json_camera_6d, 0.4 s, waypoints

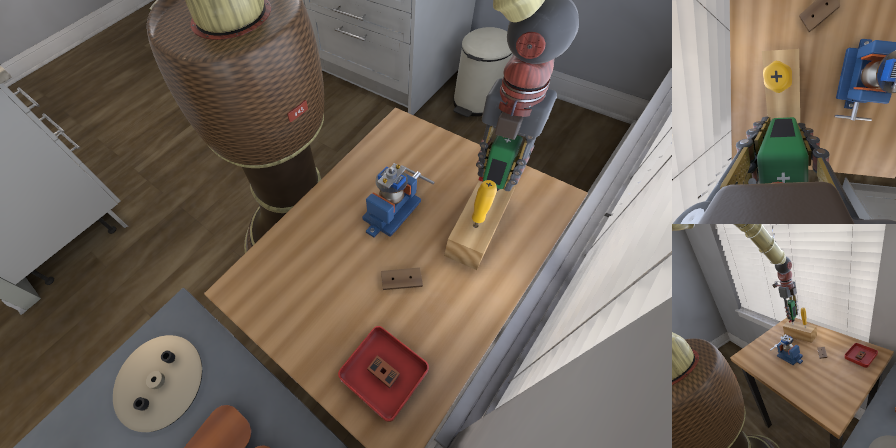R 307 -100 728, 14 55 82, -84 -38 40, 41. Camera 737, -13 -54 -83
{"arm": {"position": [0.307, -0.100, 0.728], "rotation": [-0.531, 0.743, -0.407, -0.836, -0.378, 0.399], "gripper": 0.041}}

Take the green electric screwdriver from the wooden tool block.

{"arm": {"position": [0.297, -0.131, 0.680], "rotation": [-0.530, 0.744, -0.407, -0.835, -0.377, 0.400], "gripper": 0.032}}
